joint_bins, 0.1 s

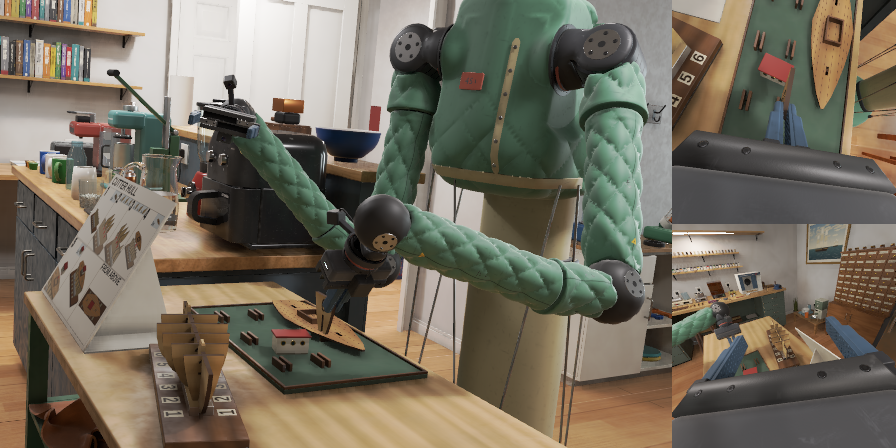R joints 12 -4 29 129 64 -84 129, 679 -309 395, 78 63 -7, 63 -76 15, 110. L joints 30 20 -28 91 70 -100 106, 752 84 124, -22 -58 -79, -93 36 0, 5. Torso joints 902. Base. Camera 1767 903 466, -77 -62 -15, -64 76 9

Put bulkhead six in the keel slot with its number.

128 128 128 128 128 128 128 255 129 128 128 129 129 127 130 0 128 128 128 128
